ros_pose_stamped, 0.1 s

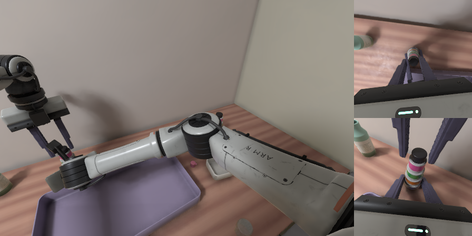R 624 153 22, 71 30 -64, 39 -92 0, 56. L 627 157 126, 0 0 -100, 29 -96 0, 41. Base. Camera 149 -38 484, 74 -36 -56, -43 -90 0
right_pose: {position: {x: 0.6236, y: 0.1534, z: 0.0223}, orientation: {x: -0.887, y: -0.181, z: -0.416, w: 0.085}}
right_gripper: {position: 0.0562}
left_pose: {position: {x: 0.6273, y: 0.1571, z: 0.1258}, orientation: {x: -0.989, y: -0.145, z: 0.000, w: 0.000}}
left_gripper: {position: 0.0413}
base: {forward: 0.0000, left: 0.0000, turn_left: 0.000}

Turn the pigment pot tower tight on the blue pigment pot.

right_pose: {position: {x: 0.6239, y: 0.1537, z: 0.0213}, orientation: {x: -0.887, y: -0.181, z: -0.416, w: 0.084}}
right_gripper: {position: 0.0463}
left_pose: {position: {x: 0.6268, y: 0.1562, z: 0.1258}, orientation: {x: -0.930, y: -0.368, z: 0.000, w: 0.000}}
